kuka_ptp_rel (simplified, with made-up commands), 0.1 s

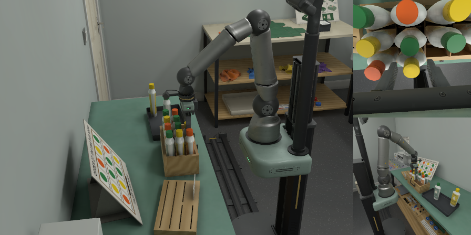R joints 10 3 17 126 -1 51 7, 400 43 193, 0 0 -100, 1 -100 0, 54. Torso joints 502. Base. Camera 582 1543 1032, -8 -88 -47, -99 11 -4

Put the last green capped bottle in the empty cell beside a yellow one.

PTP_REL {A1 0.07, A2 -1.16, A3 -0.07, A4 -0.94, A5 0.43, A6 2.01, A7 -0.41}
